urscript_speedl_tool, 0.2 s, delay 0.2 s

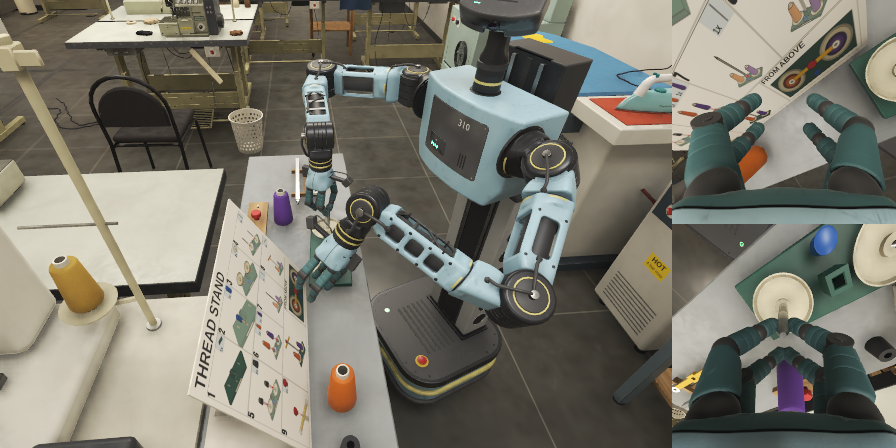R -35 660 830, 0 100 -1, -46 0 -89, 6, tips 19 -12 130, 19 10 131, -19 5 130, -19 -5 130. L -40 624 522, -46 88 -11, 51 37 78, 46, tips 19 31 131, 19 -31 131, -19 -31 131, -19 31 131. Base. Camera 754, 0 66 76, 100 -1 0

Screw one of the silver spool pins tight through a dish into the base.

speedl(in_tool([0.007, -0.038, 0.000, 0.02, 0.02, 2.07]), a=5) # right
rq_move(255) # right
set_thumb([0.000, 0.000, 0.000]) # right
set_index([0.000, 0.000, 0.000]) # right
set_middle([0.000, 0.000, 0.000]) # right
set_ring([0.000, 0.000, 0.000]) # right
speedl(in_tool([0.001, 0.001, 0.000, 0.00, 0.00, 0.00]), a=5) # left
rq_move(150) # left
set_thumb([0.000, 0.000, 0.000]) # left
set_index([0.000, 0.000, 0.000]) # left
set_middle([0.000, 0.000, 0.000]) # left
set_ring([0.000, 0.000, 0.000]) # left
set_base([0.000, 0.000, 0.00])
